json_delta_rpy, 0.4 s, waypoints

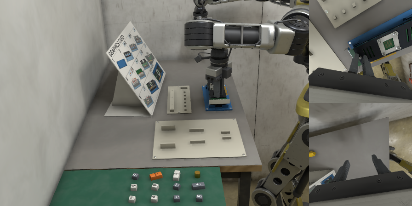R 560 -215 121, 0 0 -100, -88 -48 0, 67. L 314 154 65, 0 0 -100, -20 -98 0, 13. Base. Camera -186 1391 722, 48 -75 -46, -86 -51 -7

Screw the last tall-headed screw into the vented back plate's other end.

{"right": {"position": {"x": 0.0, "y": 0.1, "z": 0.3}, "rotation": {"roll": 0.1, "pitch": 0.0, "yaw": 0.0}}, "left": {"position": {"x": 0.1, "y": 0.2, "z": 0.0}, "rotation": {"roll": 0.0, "pitch": 0.0, "yaw": 51.0}}, "base": {"forward": -0.1, "left": 0.0, "turn_left": 0.0}}
